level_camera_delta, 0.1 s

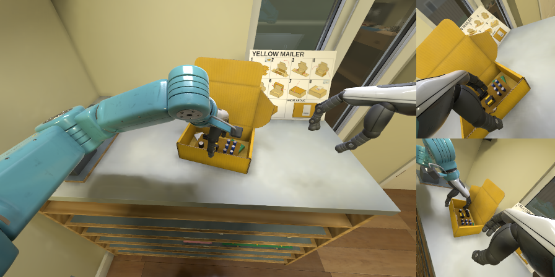R 250 218 245, -25 97 3, -44 -14 89, 48, tips 15 15 124, 21 78 125, 4 78 125. L 25 315 323, 1 100 0, -39 0 -92, 72, tips 15 -3 125, 21 -90 126, 4 -90 125. Base. Head 14 43. Camera 1314, 0 68 73, 100 0 0

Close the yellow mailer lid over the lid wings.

R500505531497512504490t501507500i500495500m500497500 L470492518498504495494t500498500i500501500m500502500
